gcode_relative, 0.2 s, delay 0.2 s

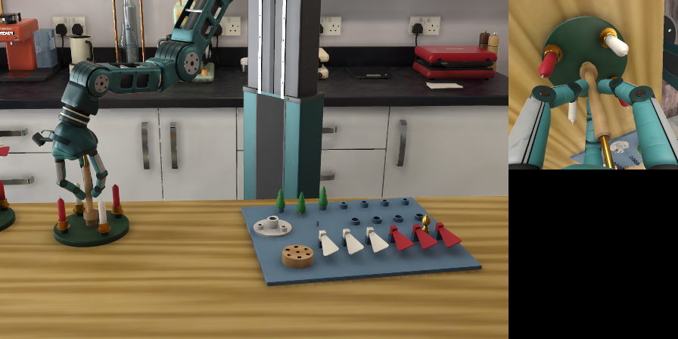R 590 65 96, -17 2 -98, -98 10 17, 15, tips 0 -16 153, 14 8 152, -14 8 153. Base. Camera 1215 1168 600, -68 -65 -35, -69 72 1

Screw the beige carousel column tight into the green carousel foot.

G91 G1 X-0.3 Y0.1 Z-0.5 A0.0 B0.0 C-14.6 S0.0
M100 (thumb) 0.0 9.3 -5.1
M100 (index) -11.2 -6.7 -7.6
M100 (middle) 11.2 -6.5 -7.5
